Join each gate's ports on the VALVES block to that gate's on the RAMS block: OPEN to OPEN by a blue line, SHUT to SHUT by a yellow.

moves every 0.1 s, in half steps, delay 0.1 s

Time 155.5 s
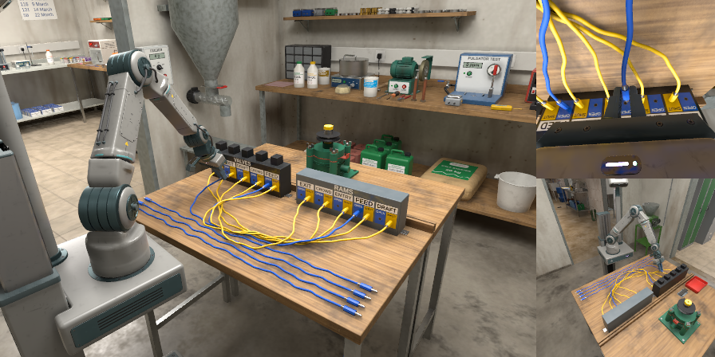C524 R451651588530587539421500561012e405535511

R518520520
R505506508
R500500500500500500500
hold
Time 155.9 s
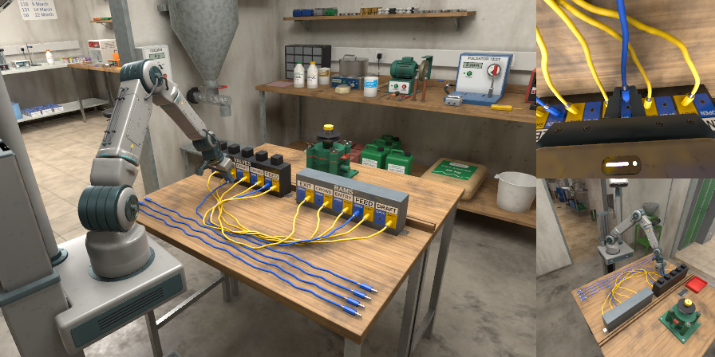C524 R456656593531587539421500562012e409541517

R502500501
R507496511499498502500
R514494520496498502500
R518496520
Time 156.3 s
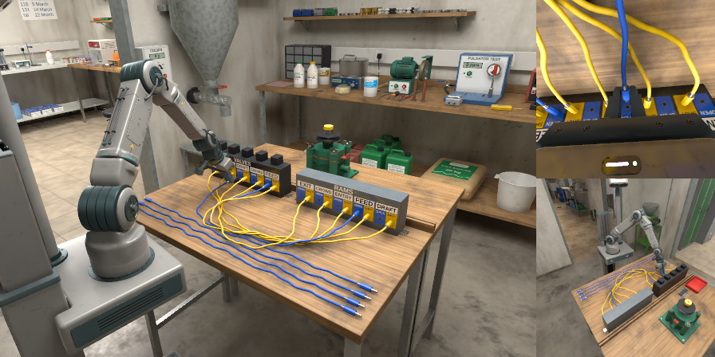C524 R456656594530587539421500562012e410541517

R513498517
R510500515
R511500513
R513500517
